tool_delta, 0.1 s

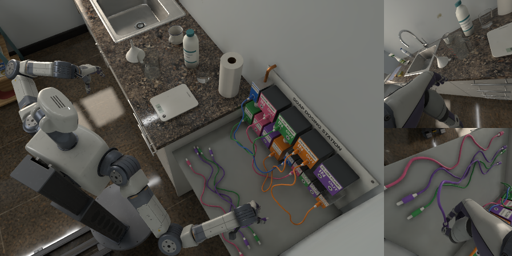R 249 1297 272, 73 66 -20, -37 62 69, 2, tips 15 35 124, 16 60 125, 7 45 63, -10 43 56, -22 42 51. L -526 1104 903, 0 100 0, -46 0 -89, 96, tips 15 12 123, 21 -106 124, 4 -106 125, -13 -107 122, -28 -104 102. Base. Camera 1375, -4 87 50, 100 4 0

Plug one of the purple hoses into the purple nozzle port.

R462506526506481488498t502514495i502485495m500500500r500500500l501499500 L500500500 B500500500
